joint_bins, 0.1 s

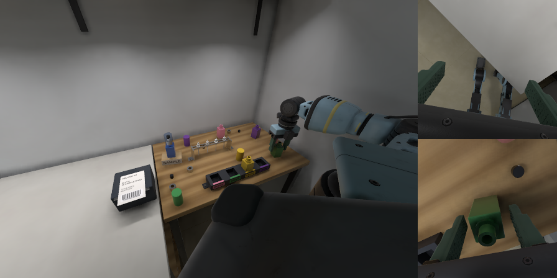R joints 121 123 -93 100 90 -86 25, 190 -694 45, 1 0 -100, -75 -67 0, 58. L joints 152 34 -90 105 119 -99 73, 442 134 272, 0 0 -100, 0 -100 0, 110. Torso joints 338. Head -57 34. Camera 184 -74 457, 45 -69 -57, -84 -54 0

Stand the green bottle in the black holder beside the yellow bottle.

128 128 128 128 128 128 128 43 128 128 128 128 128 128 128 255 128 128 128
